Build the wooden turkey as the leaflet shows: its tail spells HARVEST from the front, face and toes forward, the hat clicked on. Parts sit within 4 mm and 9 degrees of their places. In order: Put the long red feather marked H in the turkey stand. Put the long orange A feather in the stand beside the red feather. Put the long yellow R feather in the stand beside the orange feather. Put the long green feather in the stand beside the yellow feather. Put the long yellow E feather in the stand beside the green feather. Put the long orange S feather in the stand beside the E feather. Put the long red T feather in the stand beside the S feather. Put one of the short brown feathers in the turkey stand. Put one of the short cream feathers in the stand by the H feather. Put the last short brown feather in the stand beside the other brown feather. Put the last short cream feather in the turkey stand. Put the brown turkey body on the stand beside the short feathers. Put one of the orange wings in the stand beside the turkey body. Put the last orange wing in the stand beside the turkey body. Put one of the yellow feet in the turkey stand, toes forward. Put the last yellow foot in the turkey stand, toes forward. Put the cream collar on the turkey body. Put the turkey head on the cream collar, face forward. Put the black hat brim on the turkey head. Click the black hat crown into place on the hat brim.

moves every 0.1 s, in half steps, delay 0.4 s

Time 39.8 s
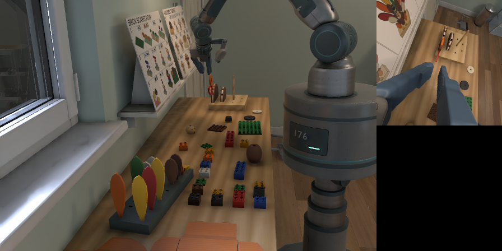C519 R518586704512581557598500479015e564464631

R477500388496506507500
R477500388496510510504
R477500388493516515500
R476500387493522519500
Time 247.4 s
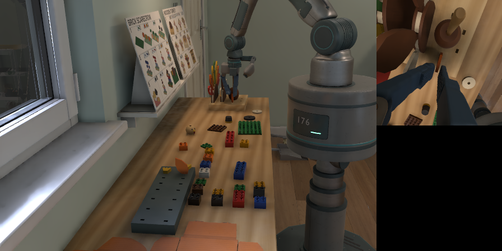C519 R550620738497600506598504479012e584475692

R475472403
R472478393498496499500
R473484392498490499500
R473488392498480496500
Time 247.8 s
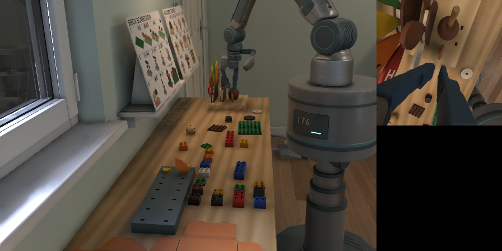C519 R548612730497600506598504479012e584468683

R474490390498472496500
R473492392496466495500
R474494390496464495503
R473494392496464495500
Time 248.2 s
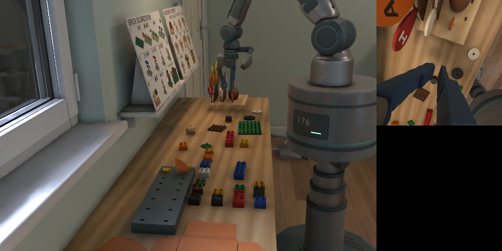C519 R542608708498600506599503484012e581462670

R472496389496464495500
R474498390496462495500
R474498390494462494500
R473498392494464494500
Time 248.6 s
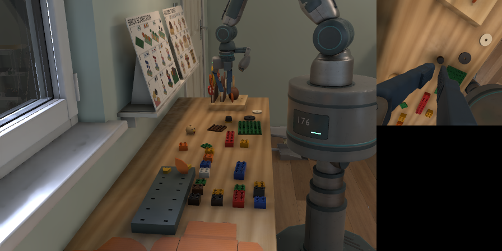C519 R536607685501600505600499508012e577460657

R471500391494464494500
R472500389493464496500
R472500389493464496500
R473500392493464496500
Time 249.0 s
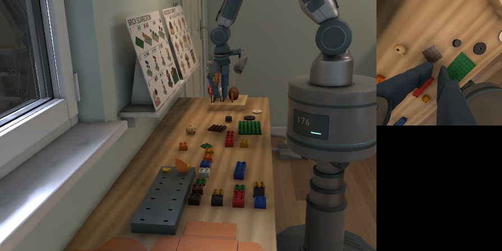C519 R530606662504600504594495534015e573459645

R471500391493464496500
R471500391493464496500
R468500391492464498500
R470500392490464496500
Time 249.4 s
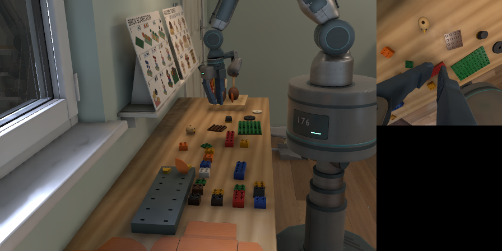C519 R524607640508600502582492557015e569461633

R468500391491464495500
R466500390493464496500
R466500390492464498500
R468500391490464496500
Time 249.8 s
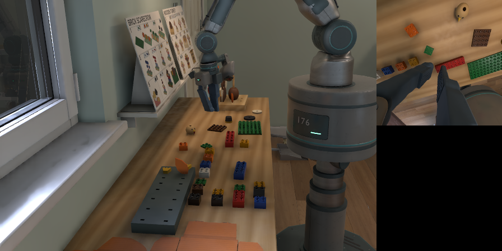C519 R518607617510599501565492576015e565465621

R467500393490464496500
R464502394490466496500
R462502394491468499500
R459502395491478499500
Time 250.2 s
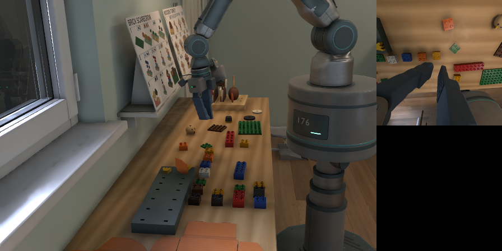C519 R511607595514599500543494590015e560471610

R457504398494486499500
R451504411
R448506424
R445510440
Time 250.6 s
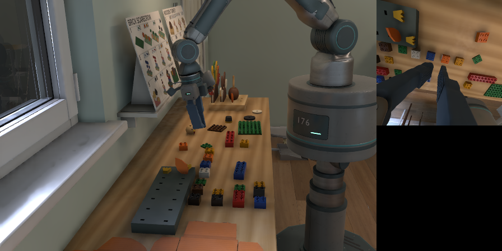C519 R503608573516599499520498598015e556480599

R446518455
R456526468499500502500
R471530478
R488526488
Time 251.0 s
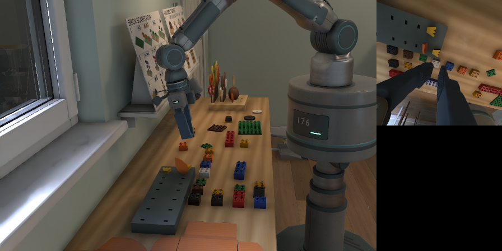C519 R492609555517598498516499599015e550493590

R499518494
hold
R503500499
hold
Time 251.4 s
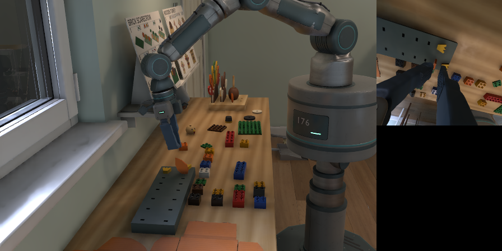C519 R484615549517598498516499599015e546504587

hold
hold
hold
R503496502
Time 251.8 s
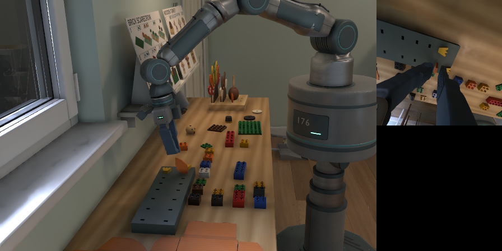C519 R484617548517599498516499599015e546505587

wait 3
R506504499
R508512498
R511524497
R510532499
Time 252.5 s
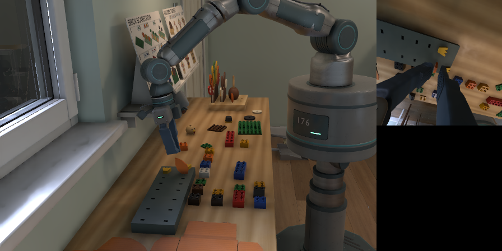C519 R484617548517599498516499599015e546504587

R508536498
R508532495
R506520494
R505510496
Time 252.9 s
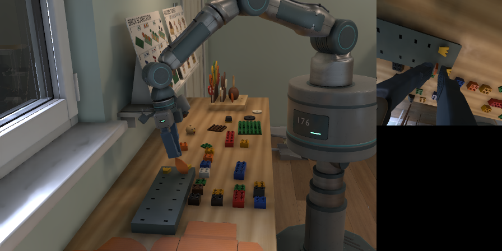C519 R485622548517599498516499599015e545506586

hold
R503500499
hold
hold
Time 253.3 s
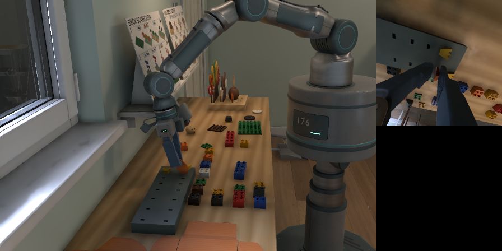C519 R486627547517599498516499599015e545510585

R502498501499500502485
hold
R504496500500500500500
R504496500
hold
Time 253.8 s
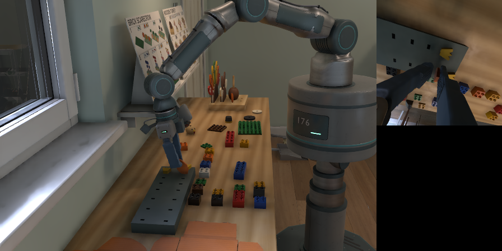C519 R486628547517599498516499599015e545510585

hold
R502488501
R503476499
R503458499
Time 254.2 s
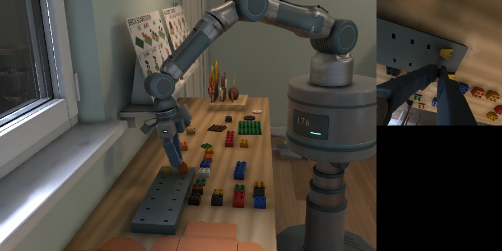C519 R486628547517599498516500599005e545510585

R503446502
R508430510
R515420518
R523420535
R534432551
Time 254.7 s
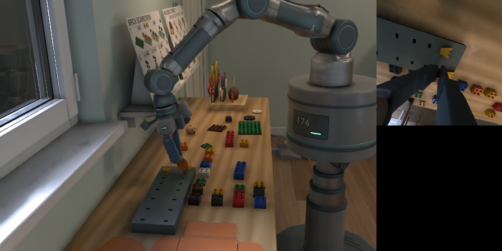C519 R486622547516599498516500599005e546505586

R544450569501504498500
R553464582503508499500
R557480591502516501500
R561490596503524502500
